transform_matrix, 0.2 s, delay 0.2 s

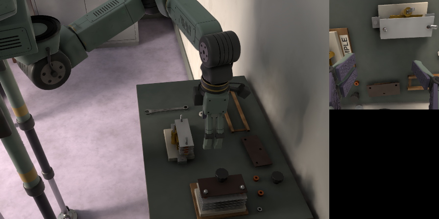R 581 -285 887, -1 0 -100, 30 95 0, 95. Base. Camera 260 -808 1528, 26 68 -69, 93 -36 -1
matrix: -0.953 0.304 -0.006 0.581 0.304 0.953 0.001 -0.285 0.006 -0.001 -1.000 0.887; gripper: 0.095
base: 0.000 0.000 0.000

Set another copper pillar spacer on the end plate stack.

matrix: -0.925 0.381 0.000 0.640 0.381 0.925 0.001 -0.370 0.000 0.001 -1.000 0.854; gripper: 0.042
